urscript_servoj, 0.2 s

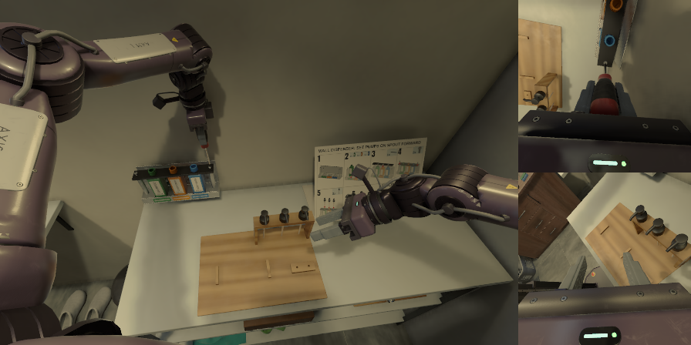R joints 103 45 -126 105 -23 33 -91, 448 -36 307, -16 73 -67, 91 -15 -38, 56. L joints 110 31 -131 56 -70 28 53, 641 351 348, 7 3 -100, 88 47 8, 29. Torso joints 919. Base. Head 16 47. Camera 135 23 810, 65 19 -73, 28 -96 0
servoj([1.7992, 0.7874, -2.1948, 1.8324, -0.3986, 0.5801, -1.5851]) # right
rq_move(126) # right
servoj([1.9226, 0.5346, -2.2882, 0.9693, -1.2267, 0.4874, 0.9262]) # left
rq_move(188) # left
set_torso([0.919])
set_base([0.000, 0.000, 0.0000])
set_head([0.2798, 0.8197])

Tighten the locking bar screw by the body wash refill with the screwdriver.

servoj([1.8003, 0.7892, -2.1949, 1.8353, -0.3989, 0.5784, -1.5851]) # right
servoj([1.8745, 0.5612, -2.1597, 0.9426, -1.3044, 0.3954, 1.3388]) # left
rq_move(255) # left
set_base([0.000, 0.000, -0.0002])
